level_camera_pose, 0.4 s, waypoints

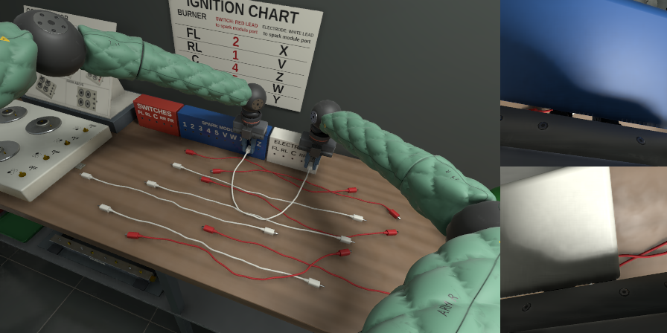R 255 611 665, 1 100 3, 95 0 -32, 19. L 35 610 735, 0 100 1, 95 0 -32, 20. Base. Camera 663, 5 69 72, 100 -7 0
R564653416501600503595500468019 L509652434500600501595500468020 B500500500

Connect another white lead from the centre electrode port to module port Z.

R563652416502600503595499468019 L509652434501600501595500468029
